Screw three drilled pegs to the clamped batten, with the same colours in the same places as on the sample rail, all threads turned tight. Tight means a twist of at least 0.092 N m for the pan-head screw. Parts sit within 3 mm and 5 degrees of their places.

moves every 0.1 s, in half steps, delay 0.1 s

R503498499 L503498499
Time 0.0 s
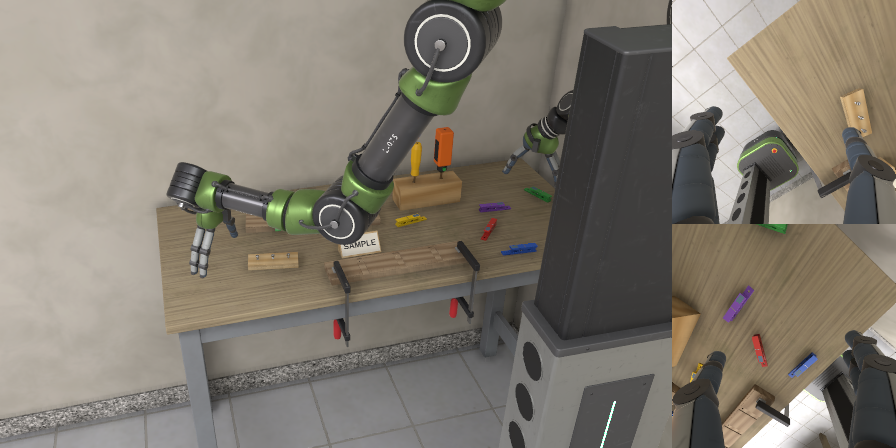C532 R628714654498600509584506446126t500425646i512574647m488574647e646658553 L428715571496599510542493591126t500575645i512426647m488426647e502653513

R503488497510500501500
R501470496524500504500
R502452492540500507500
R502436492556500508500
R503434490556500508500
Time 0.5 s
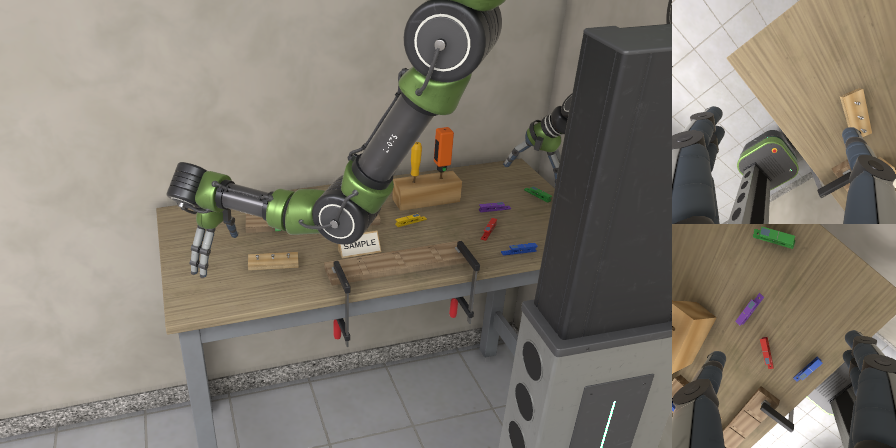C532 R627709654496597523583516447126t500425646i512574647m488574647e647660547 L428715571496599510542493591126t500575645i512426647m488426647e502653513

R505440491550500508500
R504458495534500505500
R503478497
hold
R502496501
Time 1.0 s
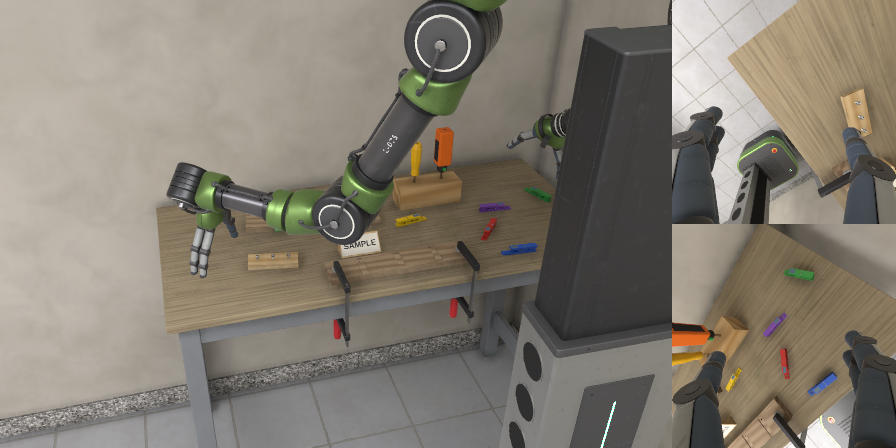C532 R628700654493587549583533454126t500425646i512574647m488574647e647663532 L428715570496599510541493591126t500575645i512426647m488426647e502653513

R503498499502500501500
R503498499
hold
B501500501
B508501510
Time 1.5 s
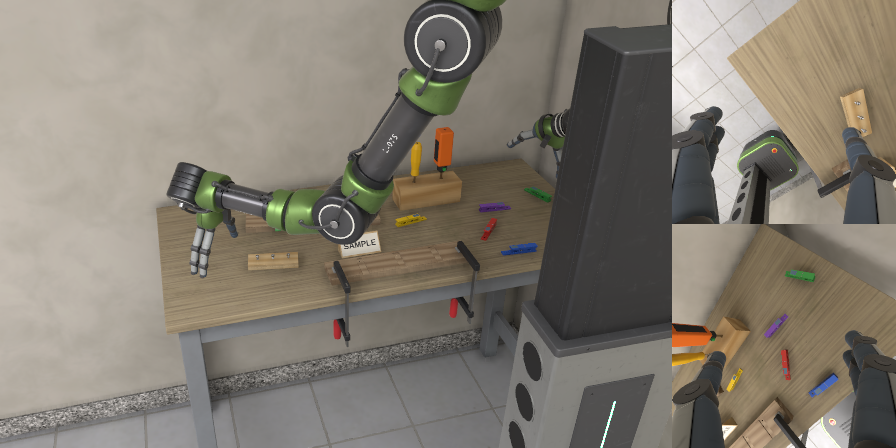C532 R628699654493586550583533454126t500425646i512574647m488574647e647663532 L428715571496599510541493591126t500575645i512426647m488426647e502653513

B520504525
B532507539
B541509548
B544510553
B542510551
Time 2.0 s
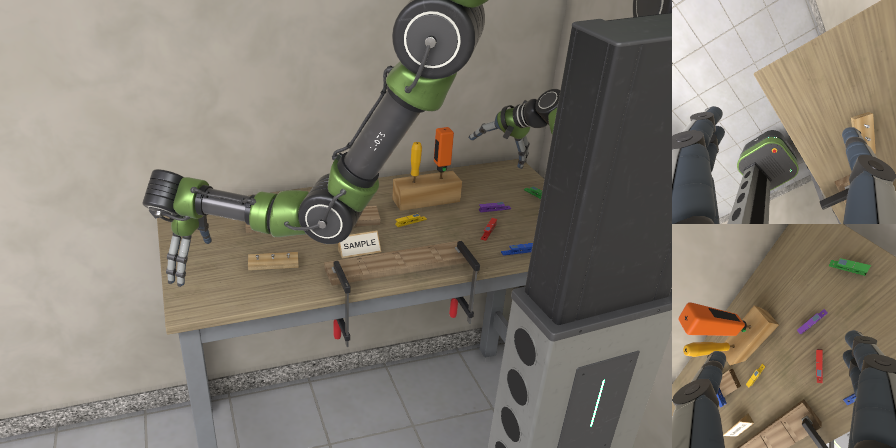C532 R600699670486586549588534465126t500425646i512574647m488574647e637663549 L413714562494599509530493595126t500575645i512426647m488426647e494653515

B536508543
B525505531
B512502516
hold
hold
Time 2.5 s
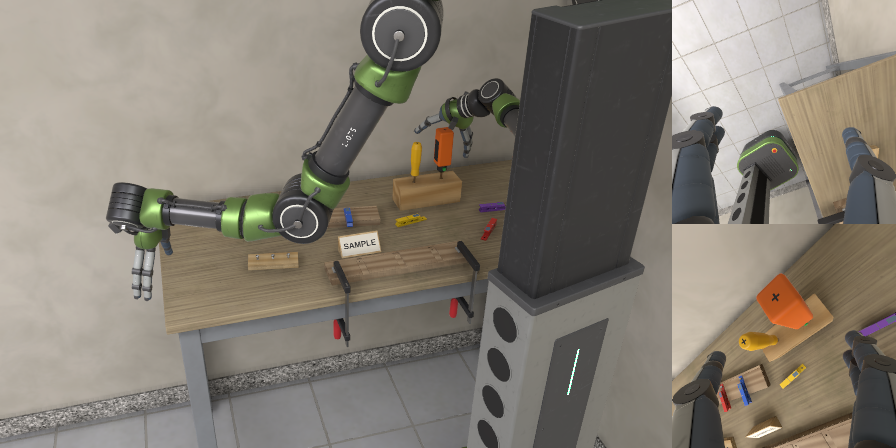C532 R570700682481587546591533476126t500425646i512574647m488574647e621663568 L397715552494599508518493598126t500575645i512426647m488426647e484654515

hold
hold
hold
hold
hold
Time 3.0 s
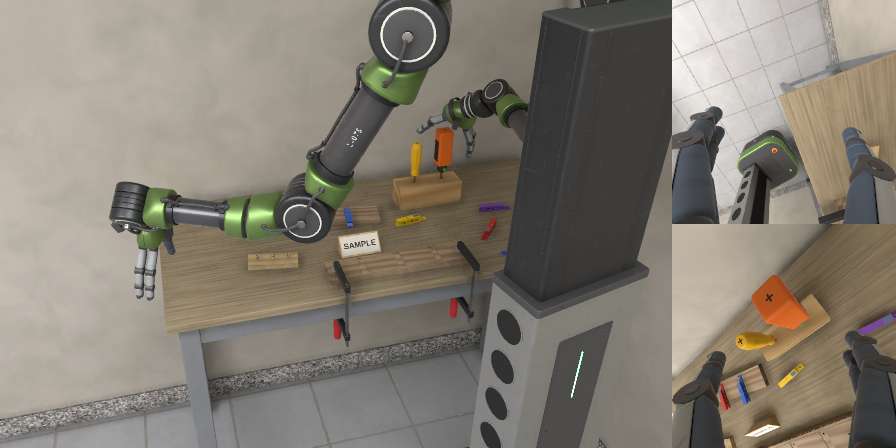C532 R572700682481587546591533476126t500425646i512574647m488574647e621663569 L399715552494599508518493598126t500575645i512426647m488426647e484653515

hold
hold
hold
hold
hold
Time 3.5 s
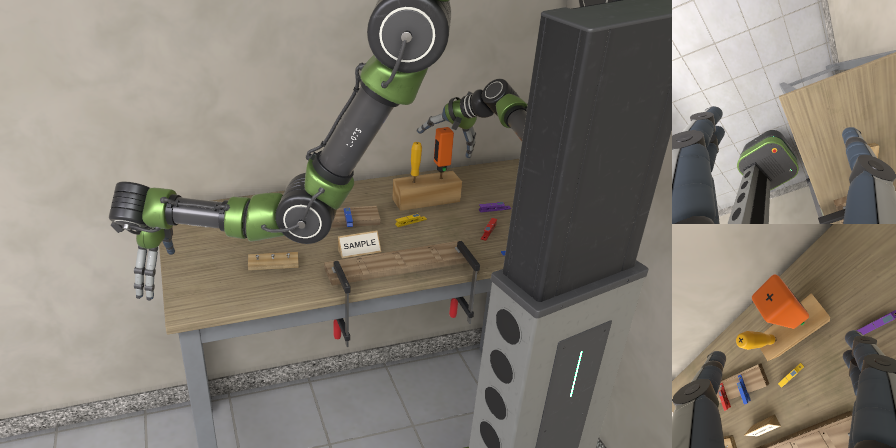C532 R572699682481586546591533476126t500425646i512574647m488574647e621663568 L399714552494599508518493598126t500575645i512426647m488426647e484653515

R513490501502482489500t500501500i500499500m500499500
R529480502506464480500t500510500i500490500m500490500
R549478505509448470500t500512500i500488500m500488500
R564486507510438466500t500511500i500489500m500489500
R570498509512434462500t500510499i500490499m500490499
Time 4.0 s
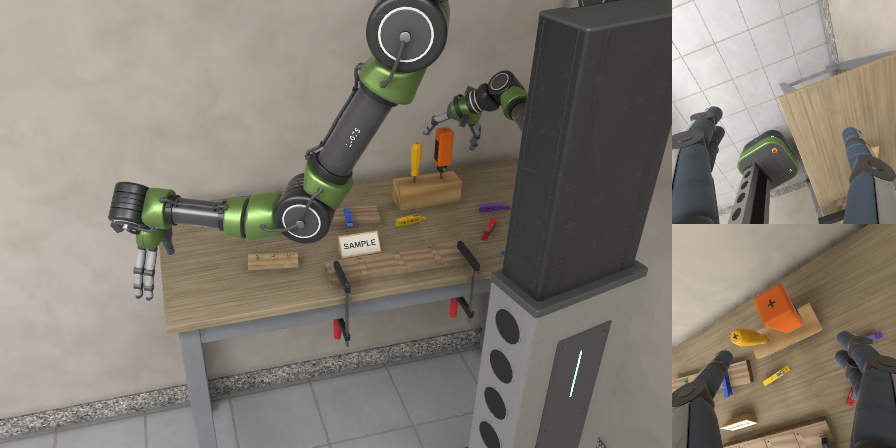C532 R576697683482587546597522496111t500435646i512563647m488563647e621662571 L398715552494599508518493598126t500575645i512426647m488426647e484653515

R572508510512432458500t500511500i500489500m500489500
R569514510513432456500t500511500i500489500m500489500
R566518508513432456500t500512500i500488500m500488500
R564518507513434456500t500511500i500489500m500489500
R560520507513434456500t500511500i500489500m500489500
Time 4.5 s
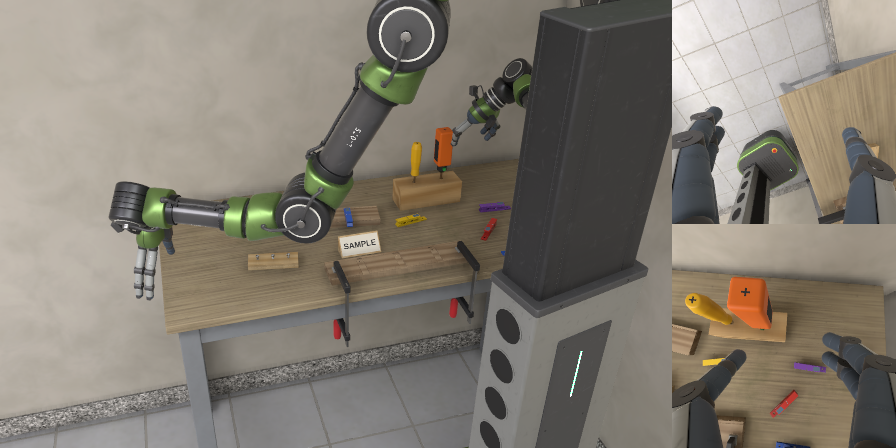C532 R591699685486588546589491545080t500451646i512548647m488548647e622661581 L399715552494599508518493598126t500575645i512426647m488426647e484653515

R558520506512434455500t500511500i500488500m500488500
R555520506512434455500t500512500i500488500m500488500
R551522506509434456500t500512500i500488500m500488500
R551522506509432456500t500512500i500488500m500488500
R549522505509432456500t500504499i500497499m500497499
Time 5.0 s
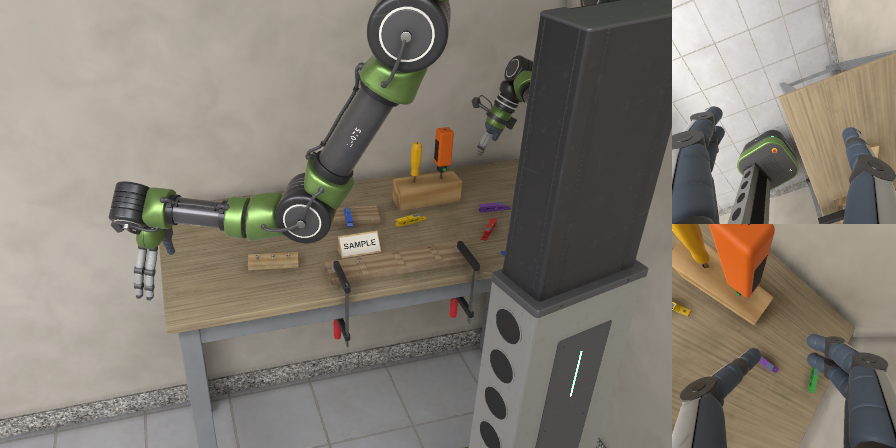C532 R602704687491587549551462577047t500467646i512531647m488531647e622659587 L399715552494599508518493598126t500575645i512426647m488426647e484653515

R549522505507432455500t500512497i500490498m500490498
R549522505507434455500t500503499i500498499m500498499
R548522506505434454500t500511497i500491498m500491498
R548522506505432454500t500498501i500500501m500500501
R548524506503432454500t500505500i500496500m500496500
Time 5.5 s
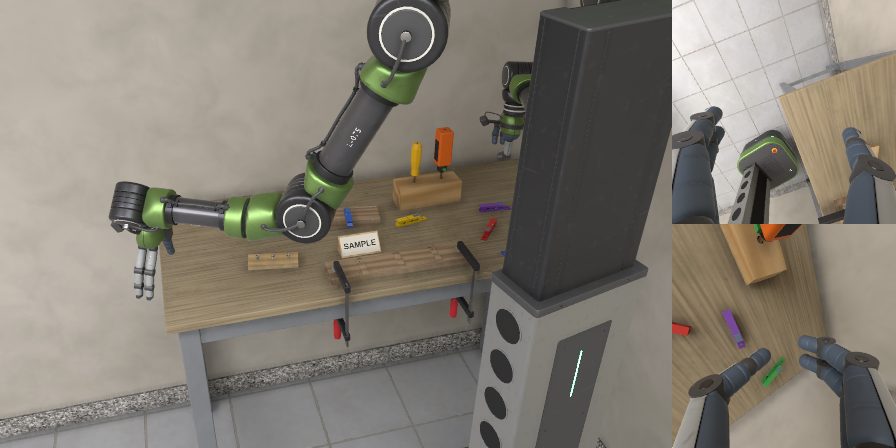C532 R613709688495587550495450586026t500479644i512522645m488522645e621658589 L399715552494599508518493598126t500575645i512426647m488426647e484653515

R549524505502432456500t500496502i500502501m500502501
R549526505500432455500
R549526505499432457500t500496501
R549526505498430458500
R551528506495430459500
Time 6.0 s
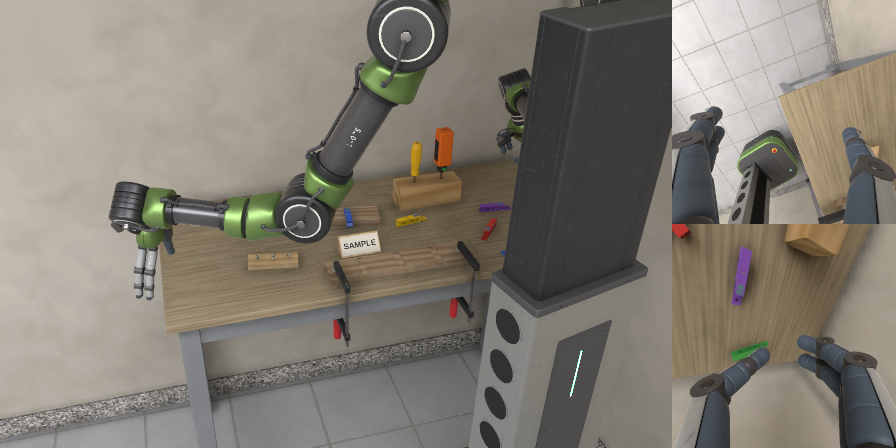C532 R623714690498587549440460569030t500476645i512523646m488523646e621658589 L399715552494599508518493598126t500575645i512426647m488426647e484653515

R552528507494430461500
R555532506491430461500
R557532507489428465500
R557534507487426468500
R558534508485426472500
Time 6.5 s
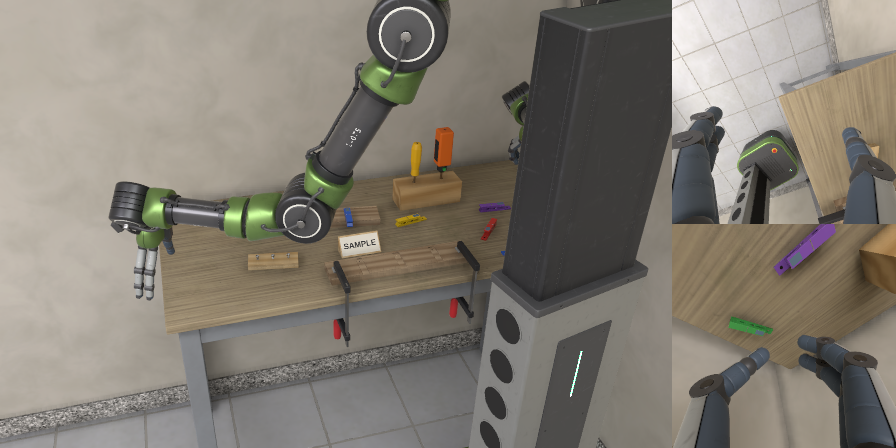C532 R633721691498591542405485529031t500475645i512523646m488523646e622659587 L399715552494599508518493598126t500575645i512426647m488426647e484653515

R563538509483426475500
R565540510481426478500
R565542513478424486500
R563542513478426491500
R556536512480432494500
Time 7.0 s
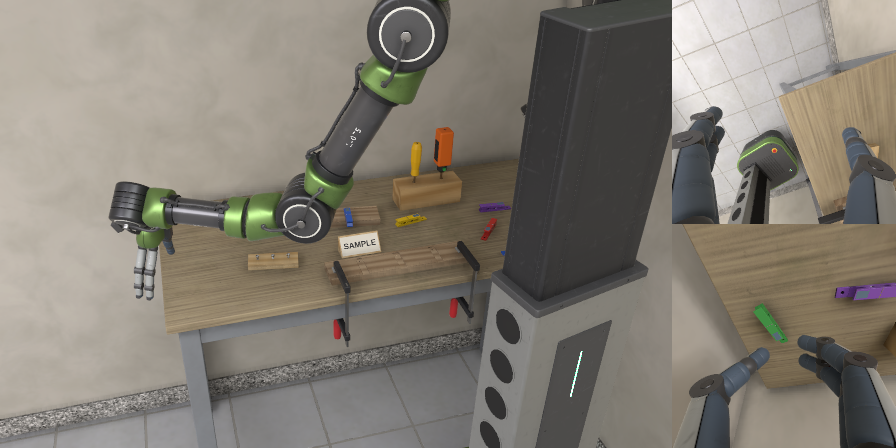C532 R646730694493596526403500475031t500475645i512523646m488523646e626658590 L399715552494599508518493598126t500575645i512426647m488426647e484653515

R544530509483442497500
R527518505489462498500
R513508501
R504502498498492499500
hold
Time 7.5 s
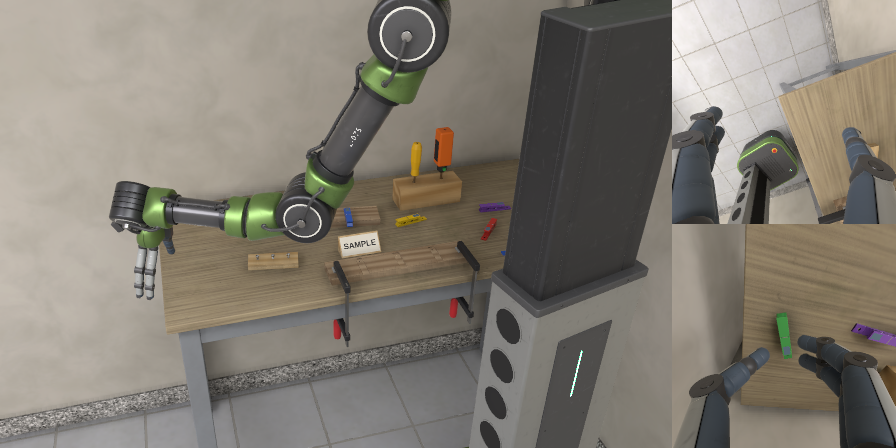C532 R653735695489598513416498446031t500475645i512523646m488523646e630655596 L399714552494599508518493598126t500575645i512426647m488426647e484653515

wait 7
R502498497
hold
hold
hold
R496522502500498500500
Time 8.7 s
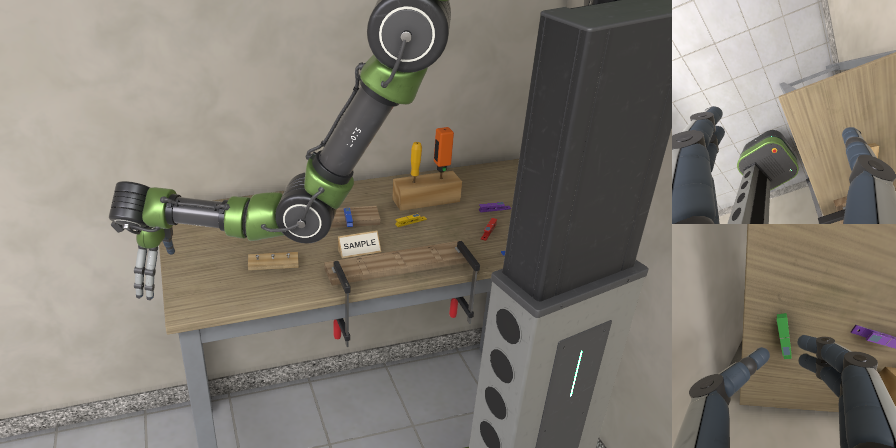C532 R653735695489598513416498446031t500475645i512523646m488523646e630655596 L399715552494599508518493598126t500575645i512426647m488426647e484653515

R493546507500496500500
R490566512500494500500
R491572514
R492562509
R494548506
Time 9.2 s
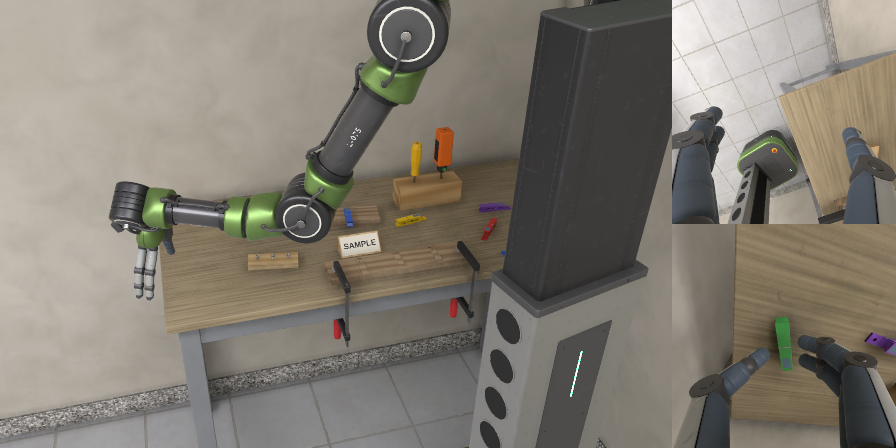C532 R651746697488598513418498443031t500475645i512523646m488523646e631652602 L399715552494599508518493598126t500575645i512426647m488426647e484653515

hold
R498512499
R499502497
hold
hold
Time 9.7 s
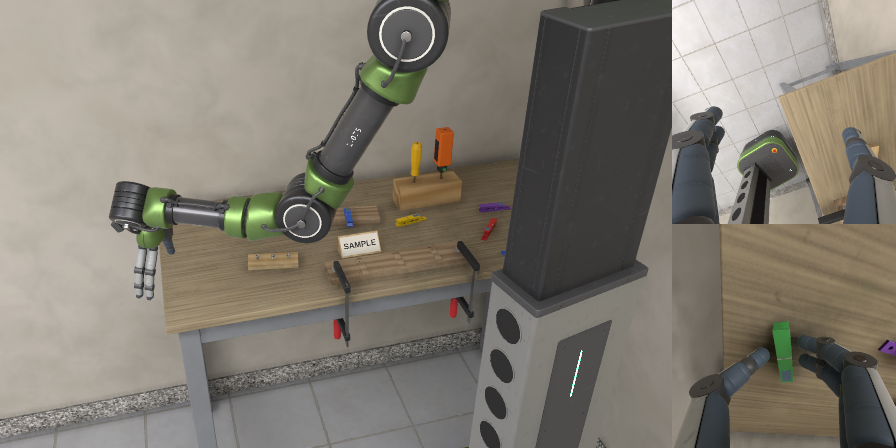C532 R651751698488598513418498443031t500475645i512523646m488523646e632648609 L399714552494599508518493598126t500575645i512426647m488426647e484653515

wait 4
Rt500505500i500496500m500496500
hold
R501496498499498502500
Rt500505500i500496500m500496500
Rt500505500i500496500m500496500
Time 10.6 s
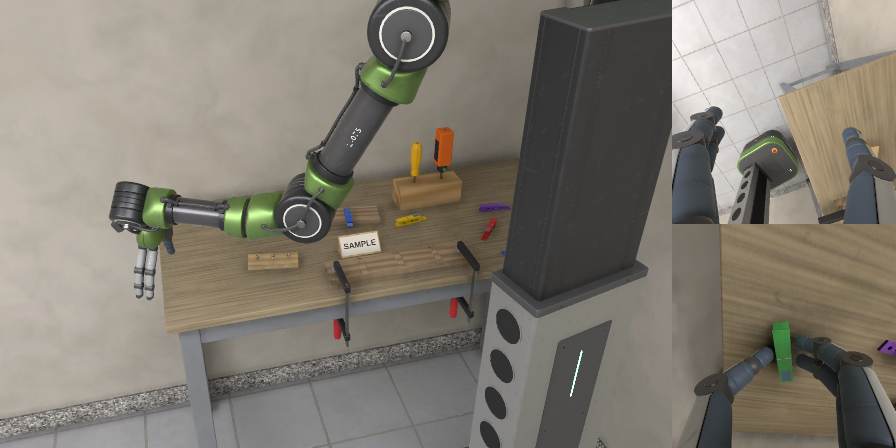C532 R650750698488598513418497443023t500480645i512520646m488520646e632648609 L399715552494599508518493598126t500575645i512426647m488426647e484653515

Rt500505500
Rt500505500i500496500m500496500
Rt500505500i500496500m500496500
Rt500499500
Rt500503499i500499500m500499500
R501498498t500507496i500496498m500496498
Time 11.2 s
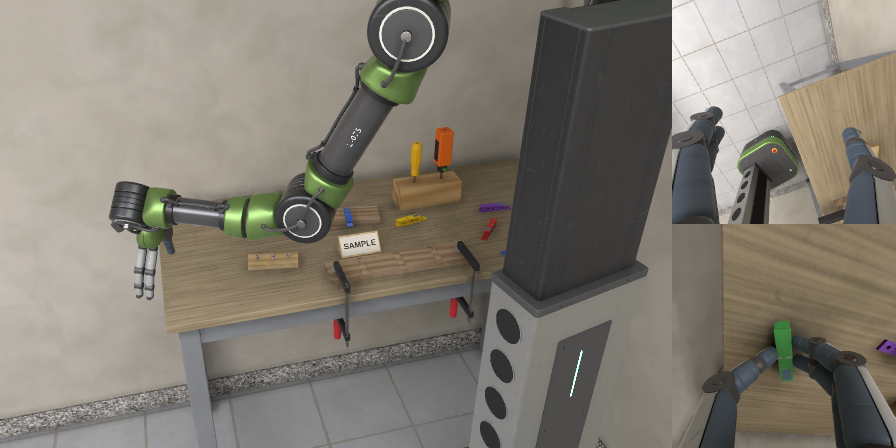C532 R650750698488598512418497443014t500484646i512515647m488515647e632648609 L399715552494599508518493598126t500575645i512426647m488426647e484653515

Rt500512495i500494497m500494497
Ri500493497m500493497
Ri500492497
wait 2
R501480498
R498464496503500499500
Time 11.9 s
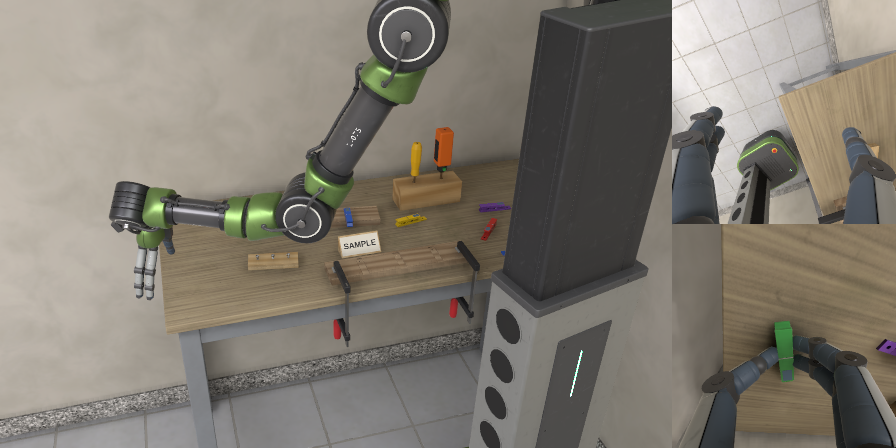C532 R651750698488598512418497443011t500487645i512515646m488515646e632648609 L399714552494599508518493598126t500575645i512426647m488426647e484653515

R482454484507502497500
R461456468512504496500
R435458452519506493500
R415462440521506492500
R401466428525506494500
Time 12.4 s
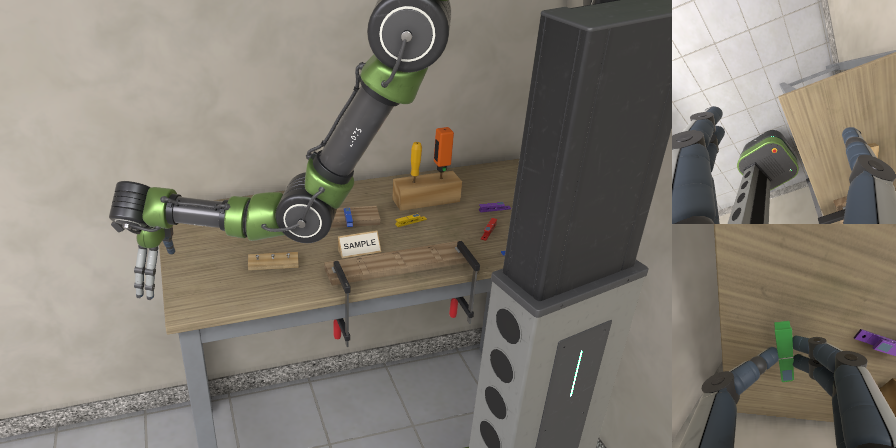C532 R645742694490598518417502444011t500487645i512515646m488515646e628656594 L399714552493599508518493598126t500575645i512426647m488426647e484653515

R391470422527508495500
R387476420526508500500
R386480419524508503500
R386482419521506508500
R386484419517506511500
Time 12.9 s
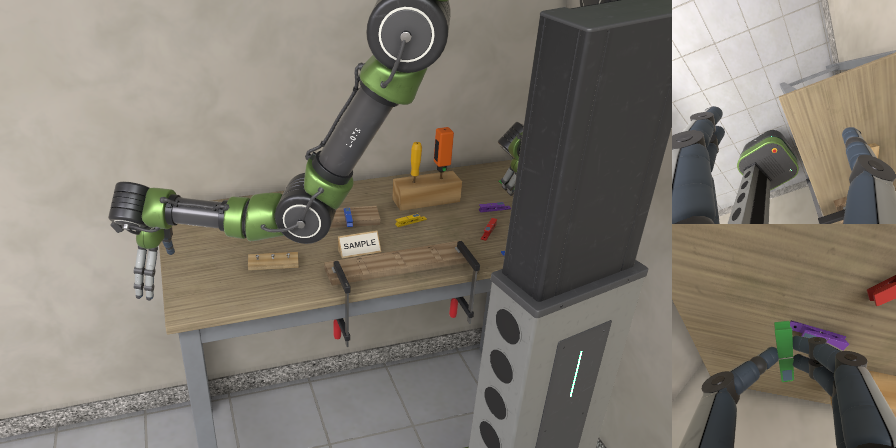C532 R623736679495593536414514450011t500487645i512515646m488515646e622663568 L398715552494599508518493598126t500575645i512426647m488426647e484653515

R386486422515504514500
R386490422511504516500
R386490422506504520500
R386492422502504523500
R386492422498504522500
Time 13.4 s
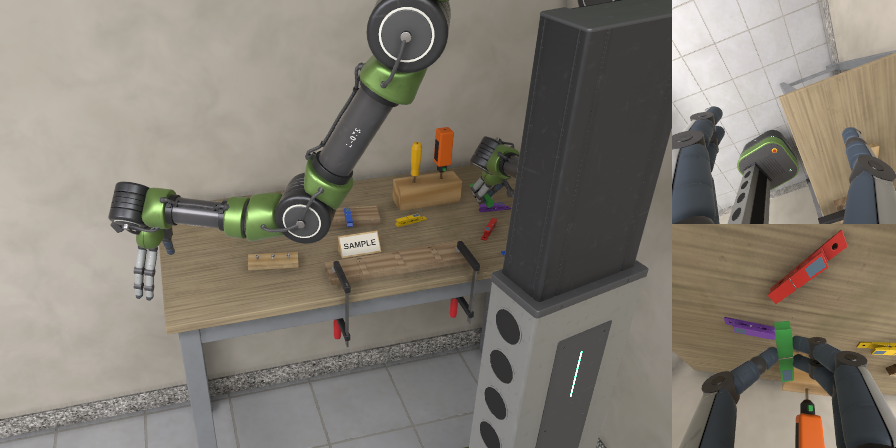C532 R598733663488588546411511455011t500487645i512515646m488515646e625663554 L398715552494599508518493598126t500575645i512426647m488426647e484653515

R386494422495502523500
R385494423491502522500t500508497m500492497
R385494423486502522500
R385496423483502520500
R385496423482502517500
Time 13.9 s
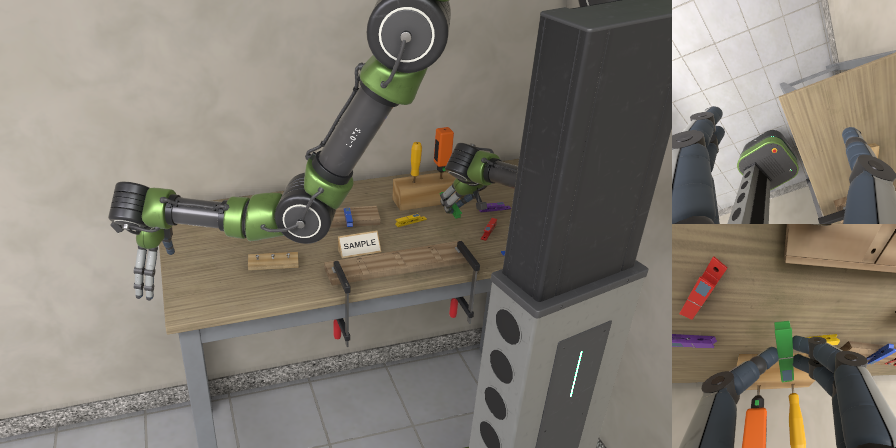C532 R573732647476587544409496458011t500487645i512515646m488515646e628663553 L398715552494599508518493598126t500575645i512426647m488426647e484653515

R382496424480502513500
R382498424478502510500
R382498424475502506500
R381500423476502501500
R381500423478504498500
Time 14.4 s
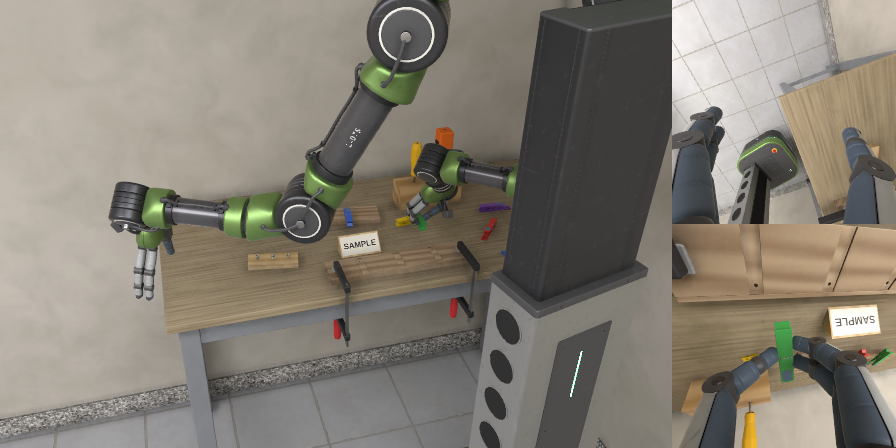C532 R549731631469589533409483461011t500487645i512515646m488515646e622663559 L398715552494599508518493598126t500575645i512426647m488426647e484653515

R380500425478504493500
R380502425480506487500
R383504427482506484500
R391506429486506482500
R403506437488506481500
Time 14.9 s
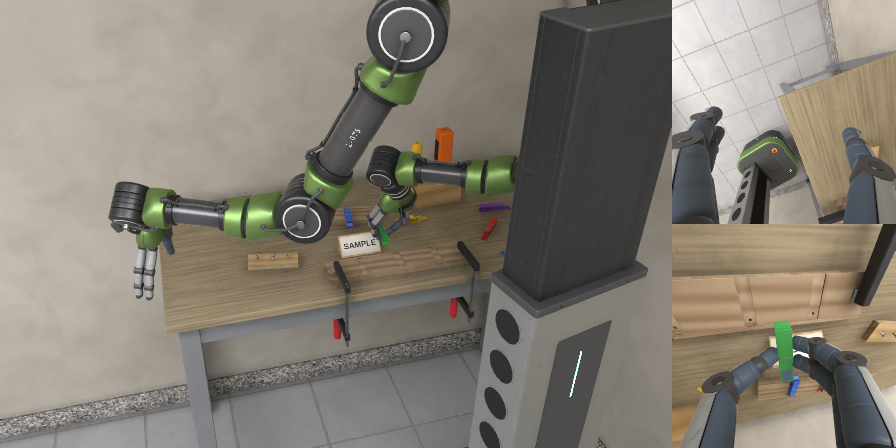C532 R523732615476595521407483468011t500487645i512515646m488515646e600660567 L398715552494599508518493598126t500575645i512426647m488426647e484653515

R418506446493504481500
R432506458496504483500
R450508466497504486500
R463508477497504489500
R479504484
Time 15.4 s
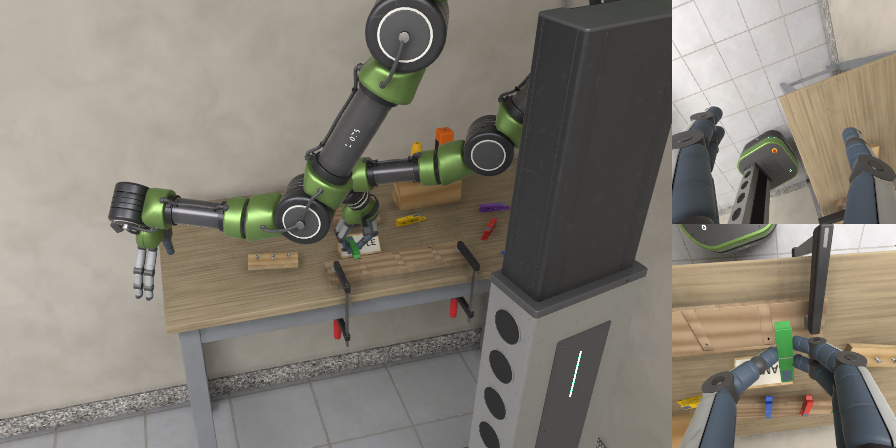C532 R506734604489598516404494472011t500487645i512515646m488515646e574648570 L398715552494599508518493598126t500575645i512426647m488426647e484654515

hold
hold
hold
hold
hold
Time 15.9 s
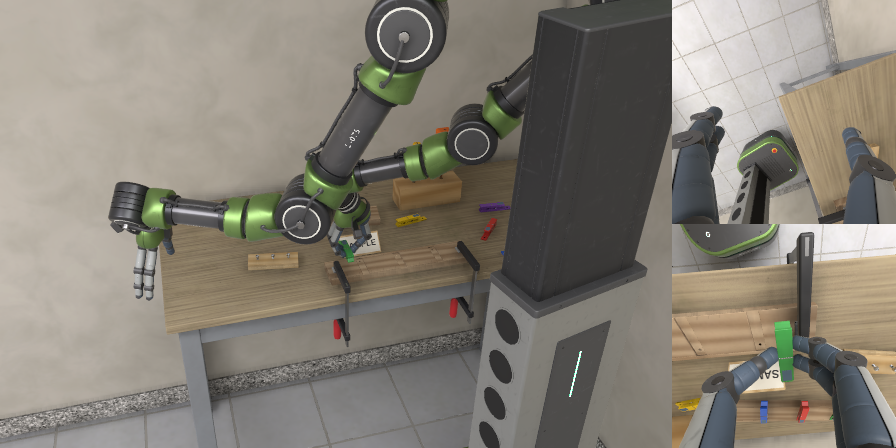C532 R503735602492598516404497473011t500487645i512515646m488515646e567644571 L398715552494599508518493598126t500575645i512426647m488426647e484654515

hold
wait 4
R506498501
hold
hold
hold
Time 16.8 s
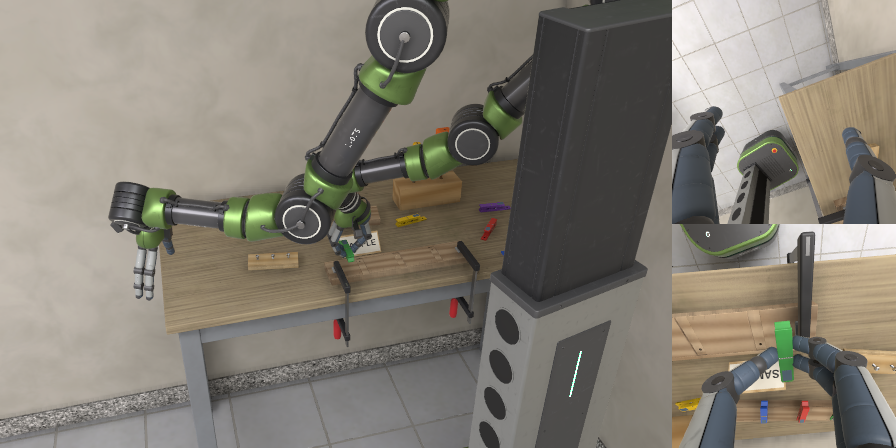C532 R503735602492598516404497473011t500487645i512515646m488515646e568644571 L398715552494599508518493598126t500575645i512426647m488426647e484654515

R522508488501500503500
R543518477500500504500
R560526469499498506500
R563528467499498506500
R553532472
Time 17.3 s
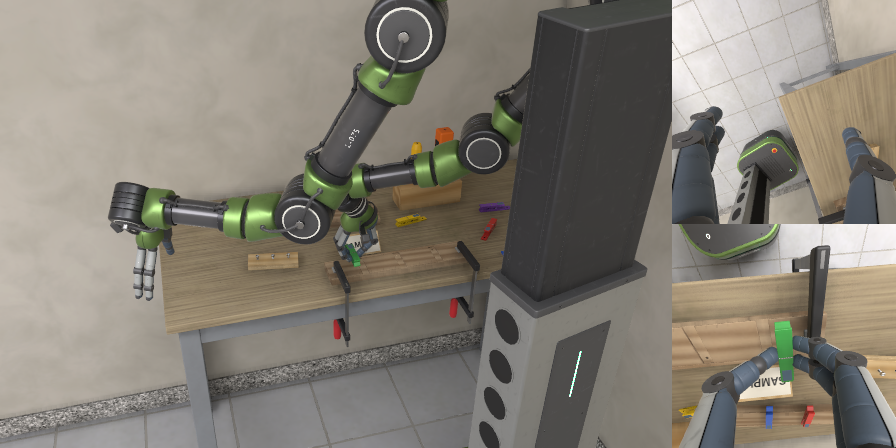C532 R508738599490598515404495472011t500487645i512515646m488515646e575649568 L398715552494599508518493598126t500575645i512426647m488426647e484654515

R538532481501500503500
R520528491t500507498i500491497m500491497
R508520495
R504512498
R503506499
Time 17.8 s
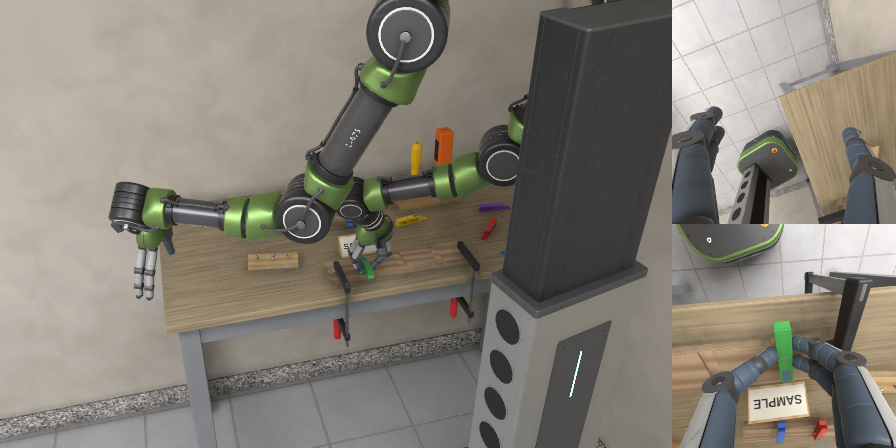C532 R515744596489598515404493472011t500486645i512515646m488514646e583654566 L398715552494599508518493598126t500575645i512426647m488426647e484653515

R503504502
hold
R504500505
hold
R503498507
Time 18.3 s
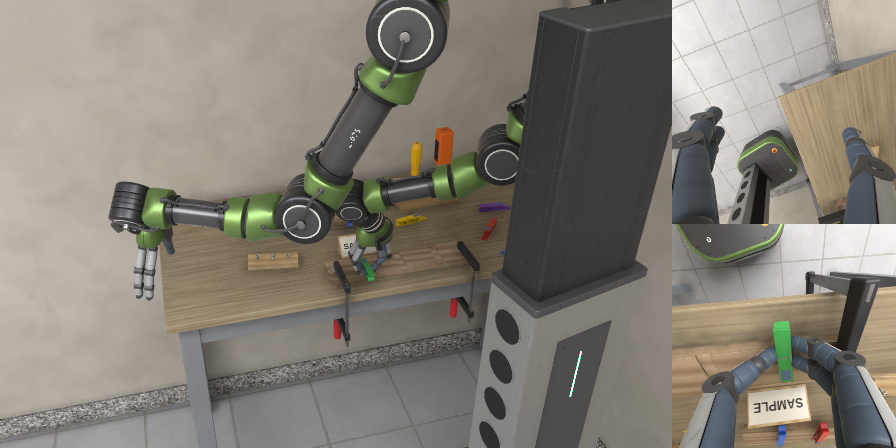C532 R515745596488598515404493472011t500486645i512514646m488514646e582653566 L399715552494599508518493598126t500575645i512426647m488426647e484654515

hold
R504498505t500509496i500493497m500493497
R504500505
R502500504
R500500504
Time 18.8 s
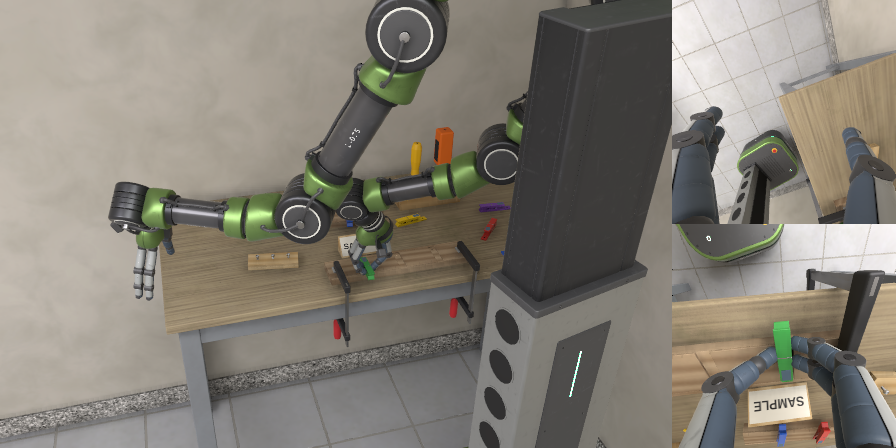C532 R515745597488598515404493472011t500486645i512514646m488514646e582653567 L398715552494599508518493598126t500575645i512426647m488426647e484654515

hold
R499500502
hold
hold
hold
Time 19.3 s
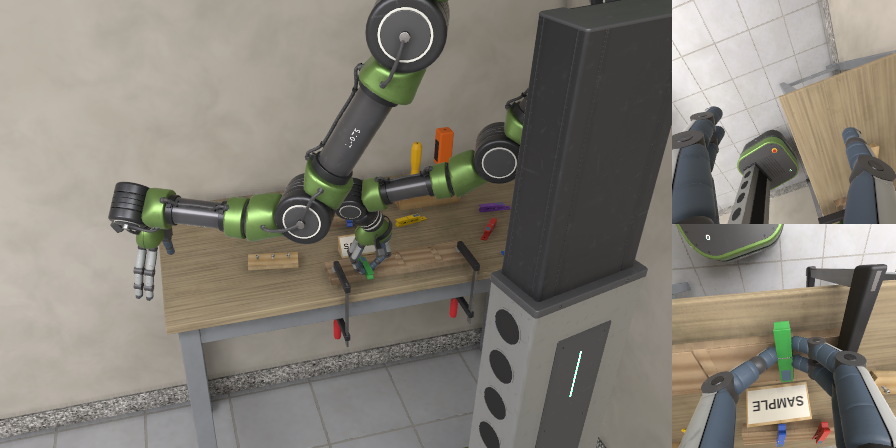C532 R515746598489598515404493472011t500486645i512514646m488514646e581653567 L398715552494599508518493598126t500575645i512426647m488426647e484654515

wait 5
Rt500507498i500495498m500495498
Rt500502499i500498499m500498499
Rt500499500i500501500m500501500
Rt500498500i500502500m500502500
Rt500497500i500503500m500503500
Rt500497500i500503500m500503500
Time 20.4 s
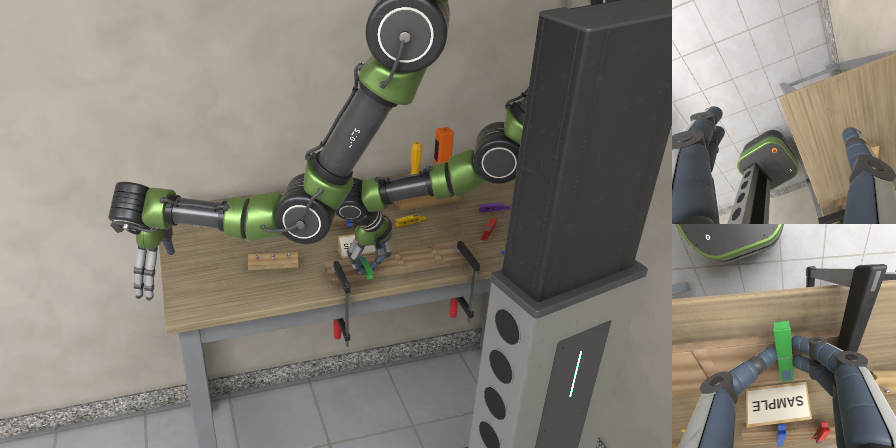C532 R515745598488598515404493472014t500484645i512516646m488516646e581653567 L398715552494599508518493598126t500575645i512426647m488426647e484654515

Rt500497500
Rt500497500
Rt500497500i500502500m500501500
Rm500501500
Ri500501501m500501501
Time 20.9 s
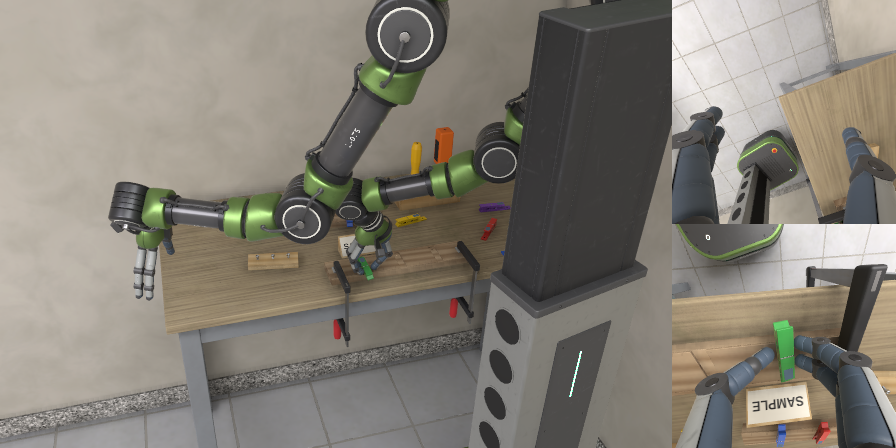C532 R515746598488598515404493472022t500480645i512519646m488519646e581653567 L398715552494599508518493598126t500575645i512426647m488426647e484654515

Ri500501501
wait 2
Rt500503500i500496500m500495500
Rt500504501i500495500m500494500
R503498499i500494500
Rt500505500i500494500m500494500
